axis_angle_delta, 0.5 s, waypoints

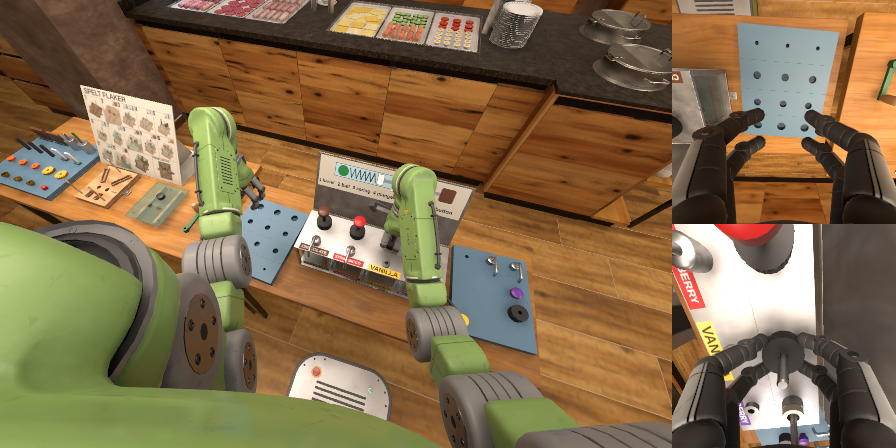R 515 -35 159, 0 0 -100, 99 -15 0, 31, tips 18 -25 146, 18 22 146, -18 23 146, -18 -23 146. L 486 415 230, 0 0 -100, 4 100 0, 44, tips 18 30 146, 18 -30 147, -18 -30 147, -18 30 147. Base. Camera 101 21 833, 52 16 -84, 28 -96 0

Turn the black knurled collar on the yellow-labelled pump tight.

right position: 0.0 0.0 1.8; rotation: -0.01 0.01 1.00 9.5; gripper: 4.7; thumb: 0.0 -0.7 0.0; index: 0.0 0.9 0.0; middle: 0.0 0.8 0.0; ring: 0.0 -1.0 0.0
left position: 0.1 0.1 0.0; rotation: 1.00 -0.07 -0.01 0.1; thumb: 0.0 0.0 0.0; index: 0.0 0.0 0.0; middle: 0.0 0.0 0.0; ring: 0.0 0.0 0.0
base: -0.1 0.0 0.0
